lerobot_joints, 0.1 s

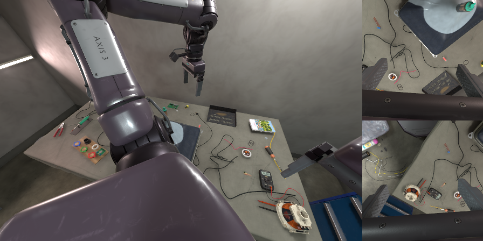R joints 162 15 -109 115 -56 63 -162, 309 7 684, 0 0 -100, 0 100 0, 110. L joints 12 137 -18 106 -74 44 99, 336 508 615, 0 0 -100, 0 100 0, 110. Torso joints 867. Base. Head 66 47. Camera 88 75 918, 28 62 -73, 91 -41 0
{"right_j1.pos": 161.5, "right_j2.pos": 15.3, "right_j3.pos": -108.6, "right_j4.pos": 114.8, "right_j5.pos": -55.8, "right_j6.pos": 62.6, "right_j7.pos": -162.0, "right_grip.pos": 100, "left_j1.pos": 12.4, "left_j2.pos": 137.4, "left_j3.pos": -18.1, "left_j4.pos": 106.1, "left_j5.pos": -74.0, "left_j6.pos": 43.7, "left_j7.pos": 99.4, "left_grip.pos": 100, "t1.pos": 867.3, "forward.pos": 0.0, "left.pos": 0.0, "turn_left.pos": 0.0, "pan.pos": 65.7, "tilt.pos": 46.9}

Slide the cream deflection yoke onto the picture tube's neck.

{"right_j1.pos": 161.7, "right_j2.pos": 15.6, "right_j3.pos": -108.4, "right_j4.pos": 115.0, "right_j5.pos": -55.9, "right_j6.pos": 62.6, "right_j7.pos": -161.8, "right_grip.pos": 100, "left_j1.pos": 12.9, "left_j2.pos": 137.5, "left_j3.pos": -18.3, "left_j4.pos": 106.4, "left_j5.pos": -74.1, "left_j6.pos": 43.7, "left_j7.pos": 99.3, "left_grip.pos": 100, "t1.pos": 867.3, "forward.pos": 37.9, "left.pos": 5.1, "turn_left.pos": 3.2, "pan.pos": 65.7, "tilt.pos": 46.9}
